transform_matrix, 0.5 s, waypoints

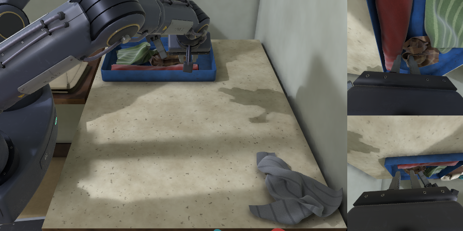R 548 227 129, 8 64 -77, -99 10 -2, 26. L 488 391 69, 39 -5 -92, 1 100 -5, 22. Base. Camera 398 -712 611, 9 80 -59, 99 -11 0
right matrix: -0.061 -0.995 0.080 0.548 -0.763 0.098 0.639 0.227 -0.644 -0.022 -0.765 0.129; gripper: 0.026
left matrix: -0.922 0.010 0.388 0.488 -0.010 0.999 -0.050 0.391 -0.388 -0.050 -0.920 0.069; gripper: 0.022
base: 0.000 0.000 0.000

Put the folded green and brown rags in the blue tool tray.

left matrix: -0.922 0.010 0.387 0.488 -0.011 0.999 -0.051 0.391 -0.387 -0.052 -0.921 0.069; gripper: 0.009
